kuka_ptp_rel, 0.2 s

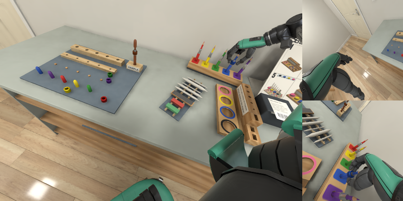R joints 109 91 -88 43 118 -81 -81, 390 -739 916, 7 -12 -99, 88 48 0, 23, tips 15 28 124, 24 66 125, 6 66 126, -10 40 66, -22 39 60. L joints 147 48 -77 80 83 -115 44, 484 288 1290, 0 0 -100, -95 -30 0, 96, tips 15 12 123, 21 -106 124, 4 -106 125, -13 -107 122, -28 -104 102. Torso joints 167. Base. Head -32 39. Camera 167 -46 1204, 50 -42 -76, -52 -84 12

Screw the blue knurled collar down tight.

R: PTP_REL {A1 -0.08, A2 1.21, A3 0.13, A4 2.08, A5 -0.49, A6 1.43, A7 2.29}
R: GRIP(14.3)
R: SET_thumb({thumb_x -0.1, thumb_y 5.2, thumb_z 0.0})
R: SET_index({index_x 0.0, index_y -4.1, index_z 0.0})
R: SET_middle({middle_x 0.0, middle_y -6.2, middle_z 0.0})
L: PTP_REL {A1 0.03, A2 0.05, A3 0.03, A4 0.06, A5 0.02, A6 -0.03, A7 0.01}
